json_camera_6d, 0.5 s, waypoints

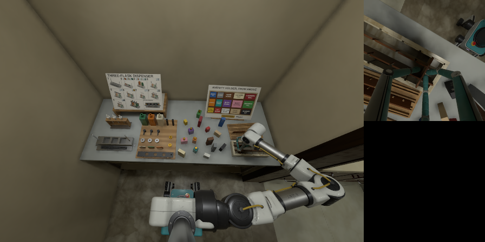R 451 208 1082, 0 51 86, -100 -5 3, 15, tips 0 -20 199, 7 8 196, -7 9 196. Base. Camera 1098, -1 -50 -87
{"arm": {"position": [0.451, 0.208, 1.082], "rotation": [-0.057, 0.858, -0.511, -0.998, -0.047, 0.032], "gripper": 0.015, "thumb": [0.000, -0.020, 0.199], "index": [0.007, 0.008, 0.196], "middle": [-0.007, 0.009, 0.196]}, "base": [0.000, 0.000, 0.000]}

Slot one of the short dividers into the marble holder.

{"arm": {"position": [0.460, 0.151, 1.070], "rotation": [-0.409, 0.785, -0.465, -0.913, -0.351, 0.210], "gripper": 0.044, "thumb": [0.000, -0.020, 0.199], "index": [0.028, 0.012, 0.201], "middle": [-0.027, 0.012, 0.201]}, "base": [0.000, 0.000, 0.000]}
